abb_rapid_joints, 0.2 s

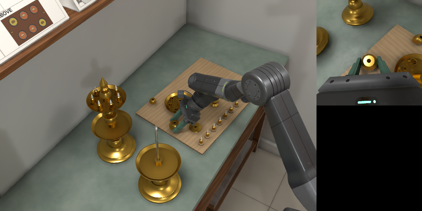R joints 38 58 60 47 55 -93, 637 -341 833, 56 32 -77, 50 -87 0, 47. Torso joints 411. Base. Camera 346 550 1912, 26 -65 -72, -94 -34 -4
MoveAbsJ [38.1,58.0,60.1,46.6,55.0,-93.3], vmax, fine, tool0;
g_MoveTo 47.4;
Set_torso [411.2];
Set_base [0.0,0.0,0.0];

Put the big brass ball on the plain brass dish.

MoveAbsJ [38.1,56.3,60.2,45.8,56.2,-91.7], vmax, fine, tool0;
g_MoveTo 37.4;
